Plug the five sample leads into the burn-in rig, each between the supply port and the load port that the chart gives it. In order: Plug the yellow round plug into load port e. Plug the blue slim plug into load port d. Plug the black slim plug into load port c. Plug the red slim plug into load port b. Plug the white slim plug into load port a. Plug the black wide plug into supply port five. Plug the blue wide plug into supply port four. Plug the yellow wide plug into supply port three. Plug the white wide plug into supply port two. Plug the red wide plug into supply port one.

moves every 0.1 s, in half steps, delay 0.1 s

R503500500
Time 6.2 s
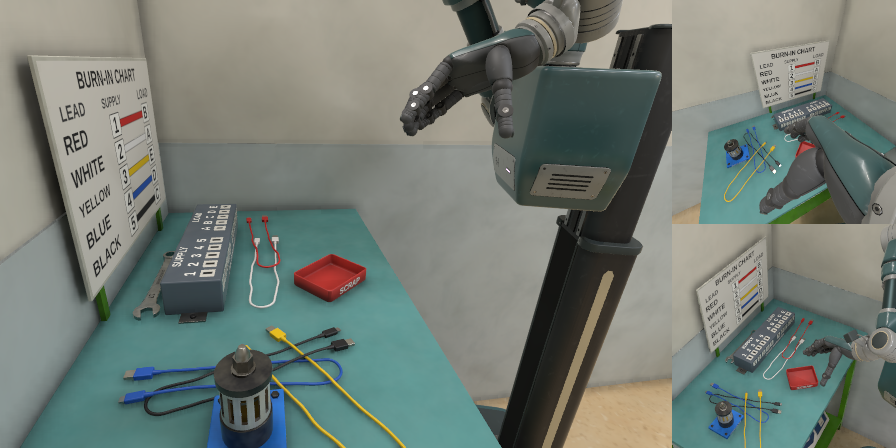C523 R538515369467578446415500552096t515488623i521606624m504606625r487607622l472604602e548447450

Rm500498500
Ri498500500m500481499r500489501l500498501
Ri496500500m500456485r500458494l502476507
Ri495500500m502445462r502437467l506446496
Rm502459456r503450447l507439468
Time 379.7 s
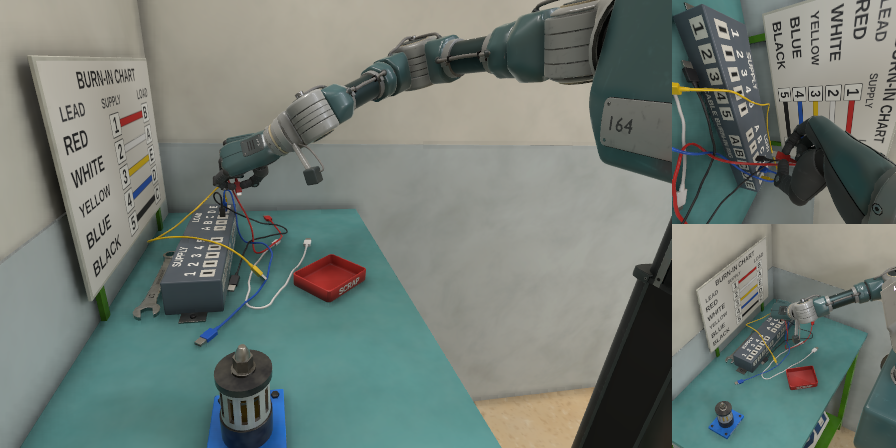C523 R454559434467571562410496456001t517535606i519556608m507545563r490543556l478542551e547497473

R458532512534514515500
R470540508531512513500
R481544505525510511500e461532457
R493544502516506508500e474526468
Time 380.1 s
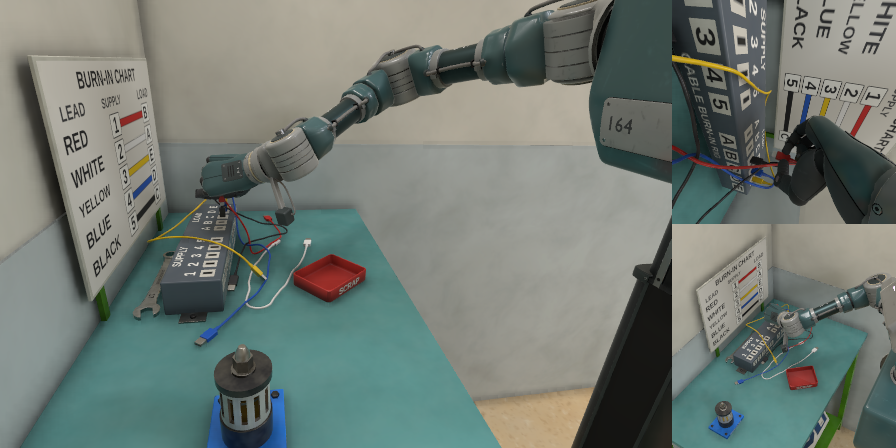C523 R445566437467550580407496464001t517535606i519556608m507545563r490543556l478542551e535506462

R500538500t502514493i503487492
R504522498t501509495i502491495m500500499r500501499
R504506498500500500500t501508496
hold
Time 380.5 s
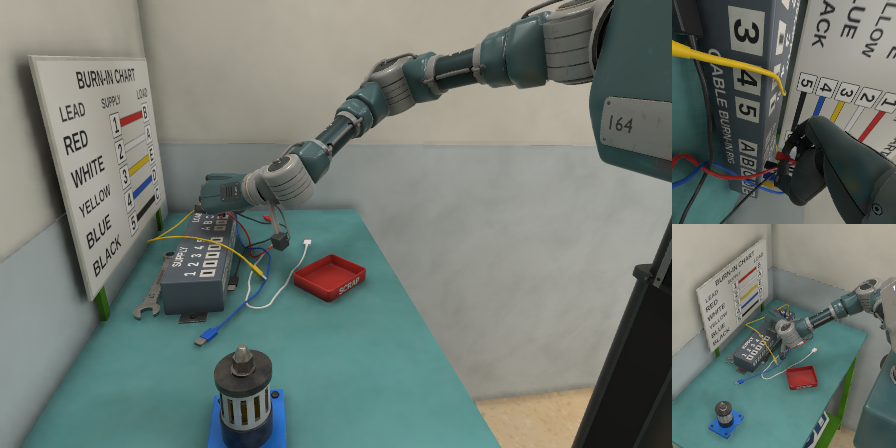C523 R445572437467547582406495465001t517535606i519556608m507545562r490543556l478542551e533508460

Rt501509496
R501498498
hold
hold
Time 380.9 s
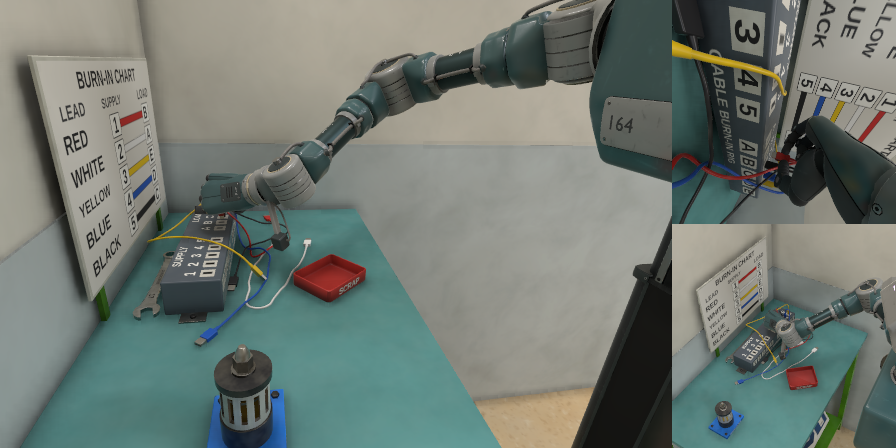C523 R445572437467547582406495465001t516534606i519556608m507545562r490544555l478542551e533508460

R501496498
hold
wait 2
R501498498502506501500
R501500498502512501500
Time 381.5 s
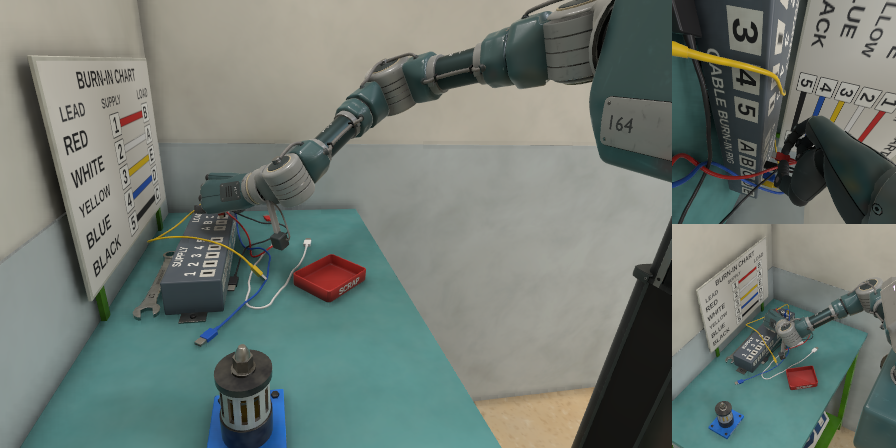C523 R445571438467547582406495465001t516534606i519556608m507545562r490544555l478542551e533509459

R500500497500518503500
R501500498502522504500
R501500498502522504500
R501500498502522504500
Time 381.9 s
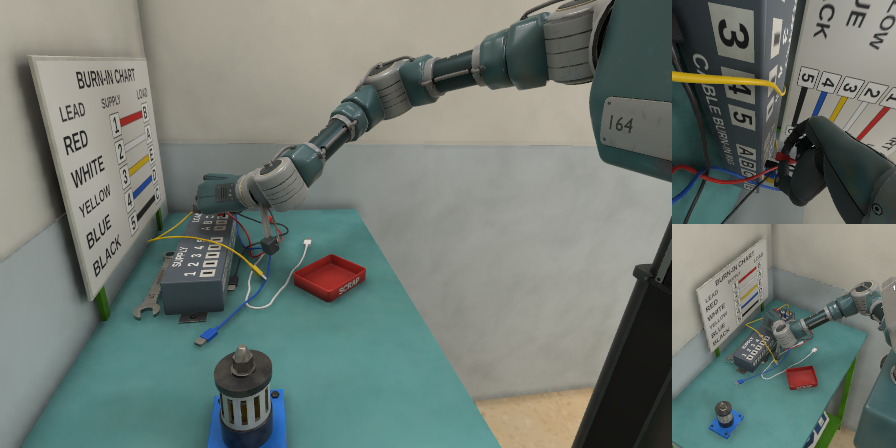C523 R445572438478545586403493478001t516534606i519556608m507545562r490544555l478542551e529511454

R503500500503522503500
R501502498503520503500
R501500498502516501500
R501498498502512501500
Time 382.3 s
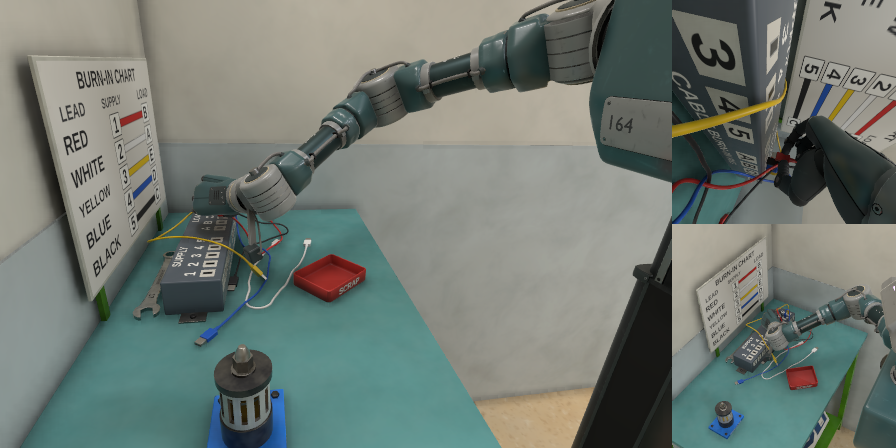C523 R445572438488544589401492491001t516534606i519556608m507545562r490544555l478542551e527513450

hold
R503498500
hold
hold
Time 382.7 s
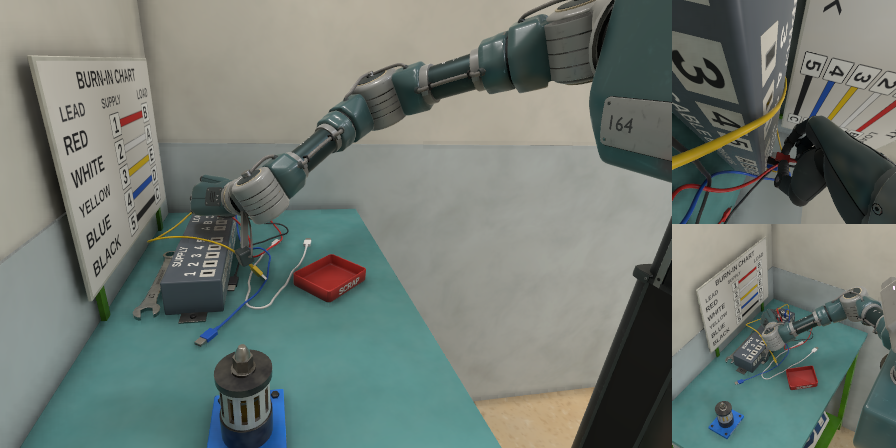C523 R445572438493543590400491496001t516534606i519556608m507545562r490544555l478542551e526514448

R504500495500506503500
R505502494502512504500
R504504495
R504502498502504501500
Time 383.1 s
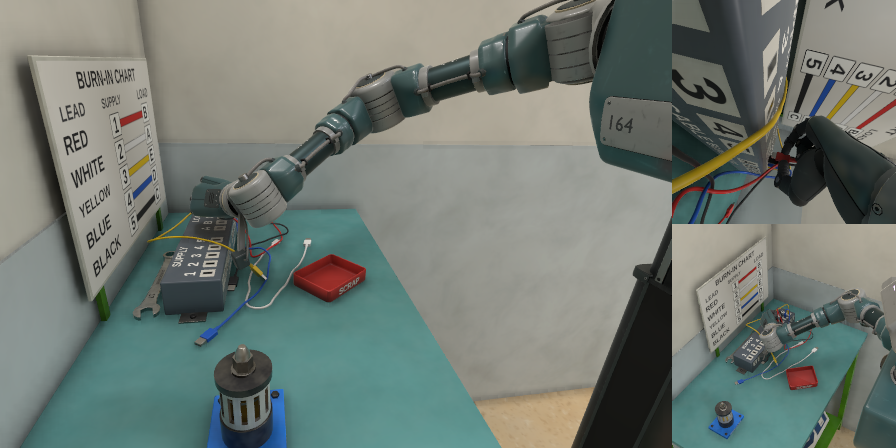C523 R446572437497543590401489501001t516534606i519556608m507545562r490544555l478542551e525516445

hold
R503500500i501492496m500500501
hold
hold
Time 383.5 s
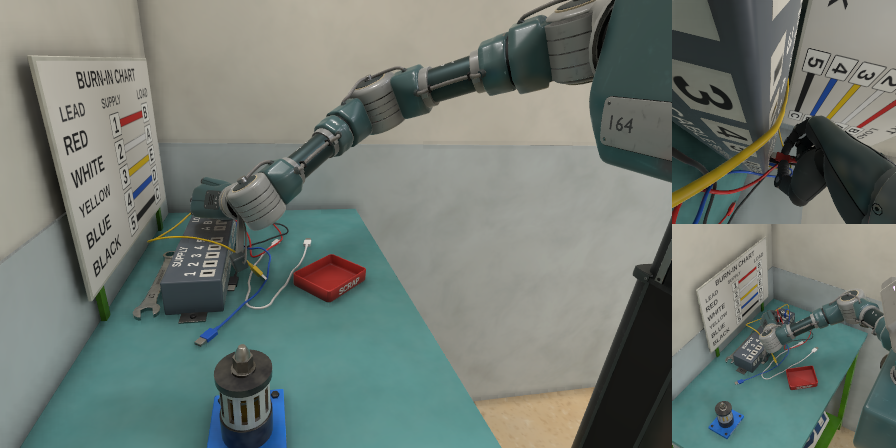C523 R446573438497542591401489502001t516534606i519556608m507545562r490544555l478542551e525516445

R503498497502496501500
R503498497502492501500e501492506
R503498497502492501500
hold
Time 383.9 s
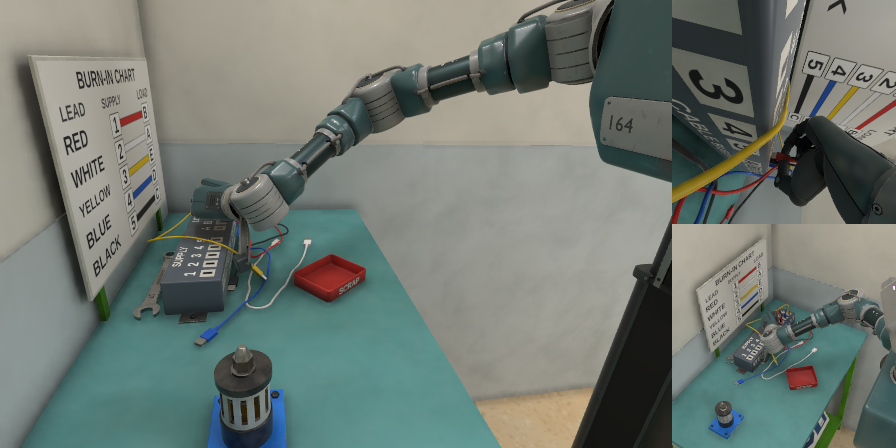C523 R446573438494542591401489499001t516534606i519556609m507545563r490544555l478542551e525515446

R503498500500498500500
R503498500500498500500
hold
hold
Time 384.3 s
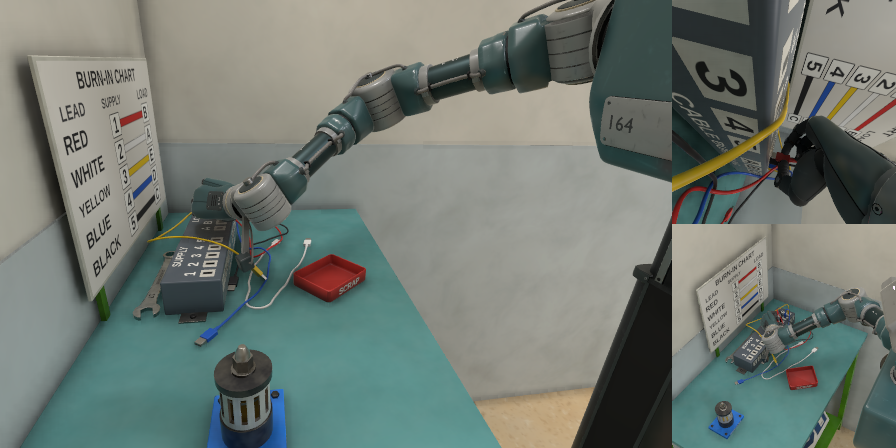C523 R446573437492542591401488497001t516534606i519556609m507545563r490544555l478542551e525515447

hold
R503500500
hold
R503502500
R501502498
R501502498
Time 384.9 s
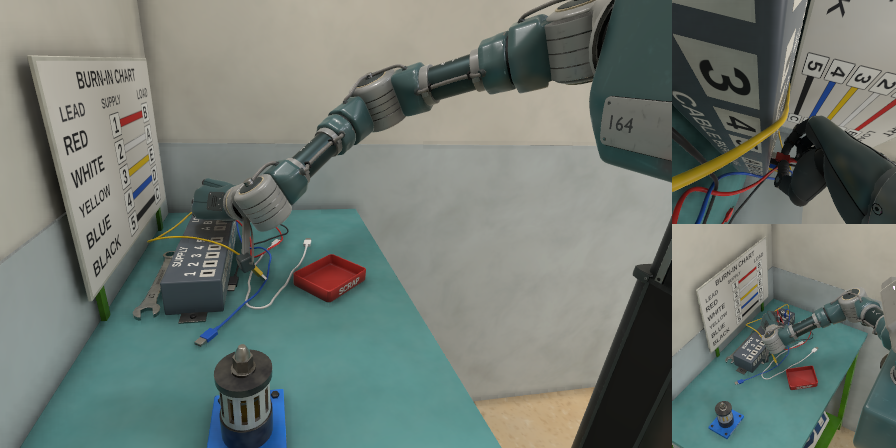C523 R446573438492542591401488497001t516534606i519556609m507545563r490544555l478542551e525515447

R501502498
R503502500
Rt503510495i501491495
Rt504512494i502489494
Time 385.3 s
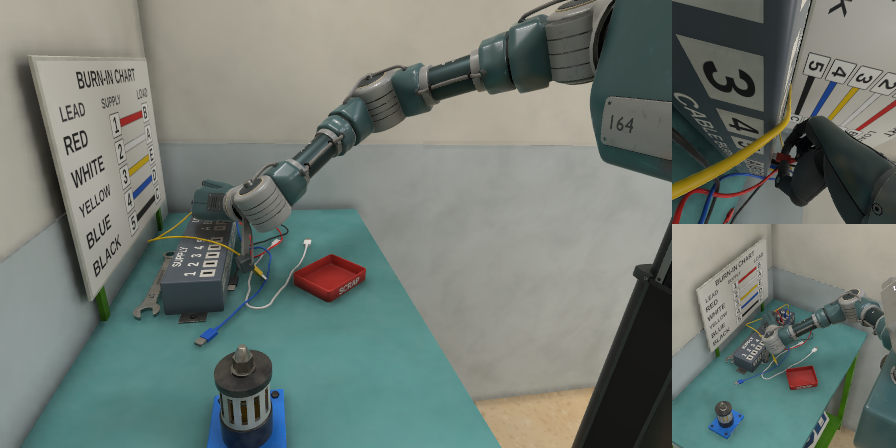C523 R446574438492542591401488497001t515535606i519556609m507545563r490544555l478542551e525515446

Rt504514493i502488493
Rt504515492i502486492
Rt504517491i499484490
Rt504518489i501483488
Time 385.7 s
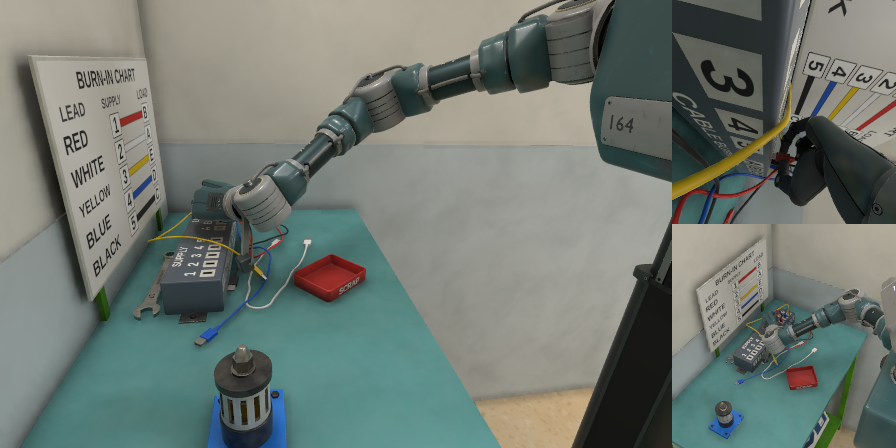C523 R445574438492542591401488497001t516535606i521556609m507545563r490544555l478542551e525515446

Ri504483489
R503502497
hold
R504502498
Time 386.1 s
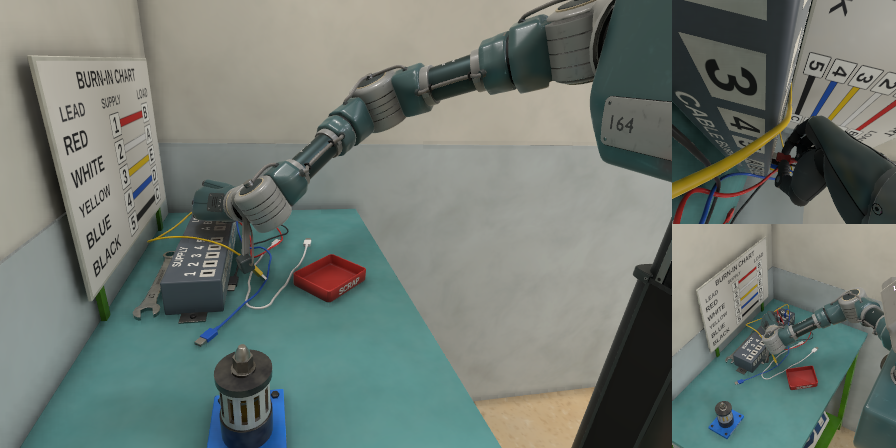C523 R446574438492542591401488497001t515535606i518556609m507545563r490544555l478542551e525515446

R504504498
hold
hold
R504504498
